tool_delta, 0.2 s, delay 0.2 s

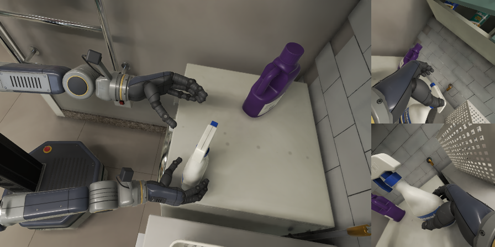R 67 603 202, 63 26 74, 76 1 -65, 84, tips 15 0 125, 21 97 126, 4 99 125, -12 99 122, -28 98 105. L 36 389 276, 74 16 -65, -67 11 -74, 82, tips 15 2 124, 21 -95 125, 4 -95 125, -12 -96 122, -28 -97 106. Camera 697, 7 85 52, 100 -9 0

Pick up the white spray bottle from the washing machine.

R500503519503500499503t500496499i500501500m500499500r500500500l500500500 L500501499500500500499t500500500i500501500m500500500r500500500l501501500
